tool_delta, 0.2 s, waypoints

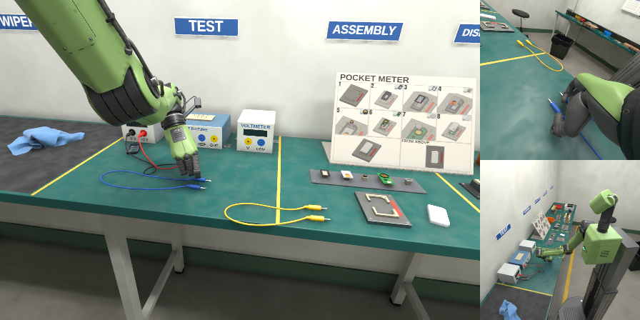R -109 346 618, 21 97 10, 31 3 -95, 15, tips 17 26 106, 17 68 107, 7 43 74, -10 40 66. Base. Camera 367, 1 44 90, 100 -3 0

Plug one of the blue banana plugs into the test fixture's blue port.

R499505518497499501501t500500500i500500500m500500499r500500499 B500500500
